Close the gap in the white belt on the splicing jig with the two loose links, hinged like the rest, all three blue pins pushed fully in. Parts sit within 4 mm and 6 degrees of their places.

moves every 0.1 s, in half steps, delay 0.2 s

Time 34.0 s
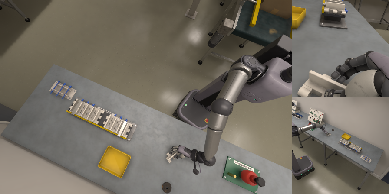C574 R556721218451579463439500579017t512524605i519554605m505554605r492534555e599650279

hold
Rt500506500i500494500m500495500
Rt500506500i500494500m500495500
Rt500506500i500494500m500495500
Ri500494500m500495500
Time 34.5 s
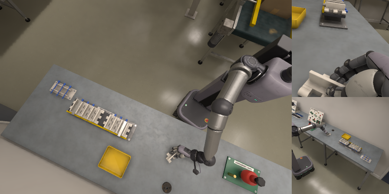C574 R556721218451579463439500579005t512531605i520548606m505549605r492534555e599650279

Rt501505498i500497499m500499499
Rt501510496i499496498m500498498r500500499
Rt501514494i498494496m500496497r500500498
Rr500500498
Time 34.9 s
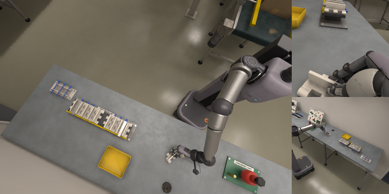C574 R556721218451579463439500579002t513531606i520546607m505547606r492534555e599650279

Rt501514495r500500498
Rr500500498
R502490502t500509497i499495498m499498499r500500498
R502474502r500500498
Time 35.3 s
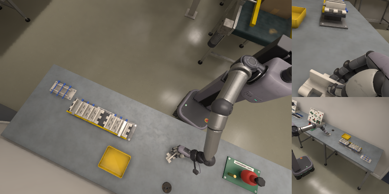C574 R556722217451579462439500579001t513533605i520547605m506547605r492534552e599650279

R502450500m500497499r500500498
R504424499500498502500r500500498
R506406499500494502500
R508394497500492500500
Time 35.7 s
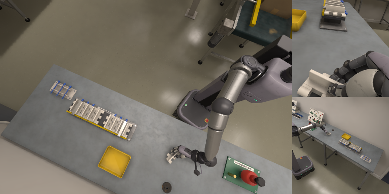C574 R556717217452579462439500579002t512533605i520547605m505548605r492534550e598648279

R513398494500484500500t502508497r500501499
R521412489500476500500
R528436484500466500500
R534456479500462500500
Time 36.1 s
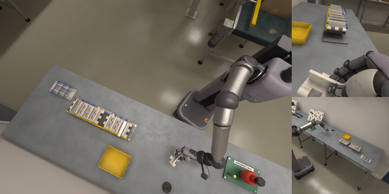C574 R557700216454579459434500575002t512533604i520547605m506548605r492535548e597636283

R535474477500458500500m499496498r499501499
R536484479500458500500
R532490480498460500500
R526494484498466500500
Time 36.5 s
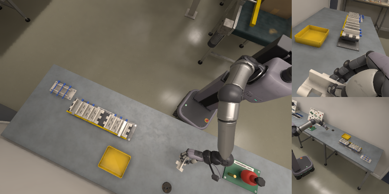C574 R563693213464579450419500558002t513533604i520547605m505547605r491536548e595627287

R519496487498476500500
R511498494
hold
hold
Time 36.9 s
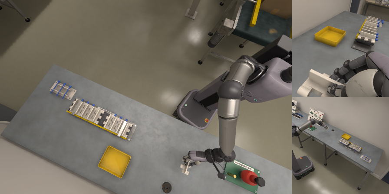C574 R567692209474578443409500541002t513533604i520547605m505547605r491536547e594624291

hold
B500498500
B501493500
B503485500
B504476500
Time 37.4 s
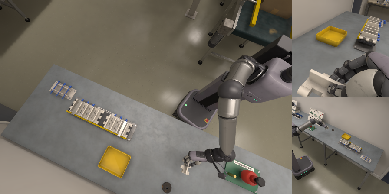C574 R567692210475578443409500541002t513533604i520547605m505547605r491536547e594624291

B505468500
B506460500
B507453499
B508447499
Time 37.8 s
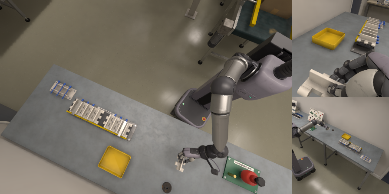C574 R558692215475578443409500541002t513533604i520547605m505547605r491536547e586624295

B509442500
B510437500
B511432500
B511429499
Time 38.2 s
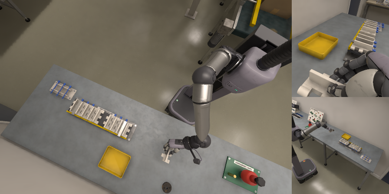C574 R538692226474578443409500541002t513533604i520547605m505547605r491536547e568624306

B512427499
B512425499
B512425500
B512426500
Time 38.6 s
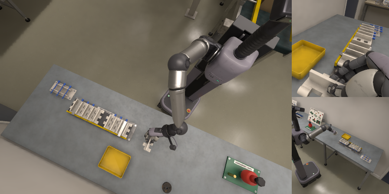C574 R512692241474578443409500542002t513533604i520547605m505547605r491536547e542624320

B511427500
B511429499
B510433499
B510438499
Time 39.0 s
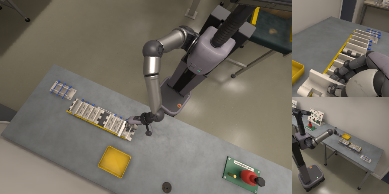C574 R482692258474578443409501542002t513533604i520547605m505547605r491536547e509624339

Rt500508498 B509443500
B508449500
B507455500
B506463500
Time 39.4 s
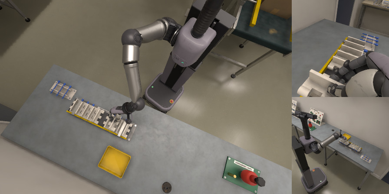C574 R461692270474578443409501542002t512532605i520547605m505547605r491536547e488624351

B505470500
B503478500
B502486500
hold
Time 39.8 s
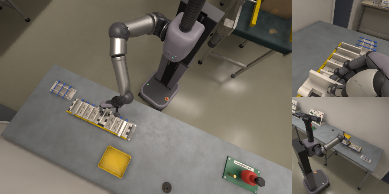C574 R450692277474578443409501542002t512532605i520547605m505547605r491536547e479624357

hold
hold
hold
hold
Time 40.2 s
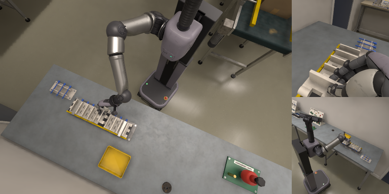C574 R448692277474578443409500542002t512532605i520547605m505547605r491536547e475624359

hold
hold
R504498499
hold
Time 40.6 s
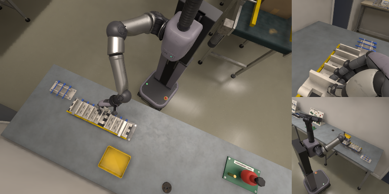C574 R448692278474578443409501542002t512532605i520547605m505547605r491536547e475624359

hold
R500500500
R493508493504500497500
R486522486505500495500
R481538482507502493500t502509497
